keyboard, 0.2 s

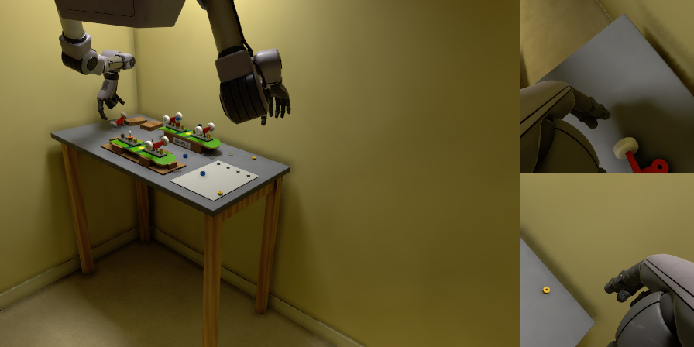R 59 342 1177, 0 100 0, 33 0 94, 96, tips 15 -12 123, 26 105 124, 5 106 125, -16 106 122, -40 102 103. L -632 481 1584, 25 91 32, 44 -40 80, 96, tips 15 12 123, 26 -106 124, 5 -106 125, -11 -40 66, -27 -38 59. Base. Camera 1348, 4 43 90, 100 -8 0

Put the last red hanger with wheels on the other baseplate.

L> f1 w1 q1
